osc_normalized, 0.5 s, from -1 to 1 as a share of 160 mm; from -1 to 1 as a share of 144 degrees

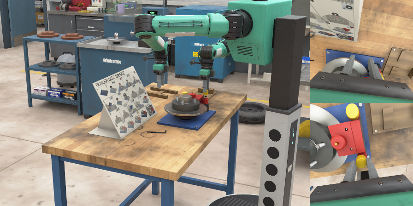R 310 65 138, 0 0 -100, 24 -97 0, 28. L 510 219 166, 0 0 -100, 24 -97 1, 37. Base. Camera -921 2082 806, 59 -75 -30, -78 -62 0

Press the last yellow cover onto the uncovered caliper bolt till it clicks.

[-0.005, -0.009, -0.154, 0.000, 0.000, 0.000, 1.00, 0.000, 0.000, 0.000, 0.000, 0.000, 0.000, 0.33, 0.000, 0.000, 0.000]
